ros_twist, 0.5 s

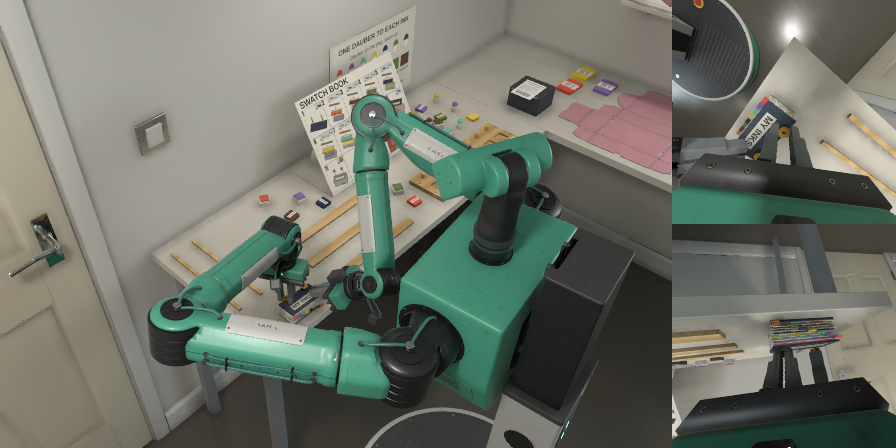R 453 30 854, 81 13 -57, -16 99 0, 4. L 497 91 858, 0 0 -100, 93 37 0, 16. Base. Camera -232 839 2055, 45 -58 -68, -79 -61 0

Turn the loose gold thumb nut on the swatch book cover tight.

right_twist: {linear: {x: 0.000, y: 0.000, z: 0.000}, angular: {x: 0.00, y: 0.00, z: 0.00}}
right_gripper: {position: 0.007}
left_twist: {linear: {x: 0.000, y: 0.000, z: -0.001}, angular: {x: 0.00, y: 0.00, z: 0.04}}
left_gripper: {position: 0.031}
cmd_vel: {linear: {x: 0.000, y: 0.000}, angular: {z: 0.000}}
